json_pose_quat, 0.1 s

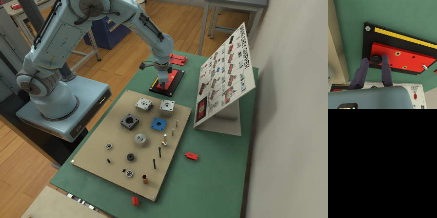R 444 299 18, 0 0 -100, -47 88 0, 32. Base. Camera 712 -303 602, -26 58 -77, 92 38 -2
{"arm": {"position": [0.444, 0.299, 0.018], "rotation": [0.002, -0.242, 0.970, 0.000], "gripper": 0.032}, "base": [0.000, 0.000, 0.000]}

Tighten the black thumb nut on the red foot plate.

{"arm": {"position": [0.440, 0.295, 0.018], "rotation": [0.002, -0.446, 0.895, 0.001]}}
